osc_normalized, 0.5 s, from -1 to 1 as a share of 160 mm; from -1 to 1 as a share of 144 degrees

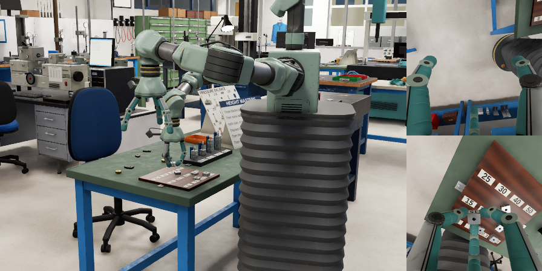R 479 24 76, 0 0 -100, -27 -96 0, 24, tips 0 -21 147, 17 10 146, -17 9 146. L 424 420 304, 0 0 -100, 0 -100 0, 142, tips 0 82 147, 71 -41 147, -71 -41 147. Base. Camera -39 1744 582, 22 -95 -22, -97 -22 1

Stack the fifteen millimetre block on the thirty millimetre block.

[-0.037, -0.452, 0.135, 0.000, 0.000, -0.045, 0.88, 0.000, 0.000, 0.000, 0.000, 0.000, 0.000, 0.000, 0.000, 0.000, 0.000, 0.000, 0.000, 0.000, 0.000, 0.000, -1.00, 0.000, 0.000, 0.000, 0.000, 0.000, 0.000, 0.000, 0.000, 0.000, 0.000, 0.000, 0.000]
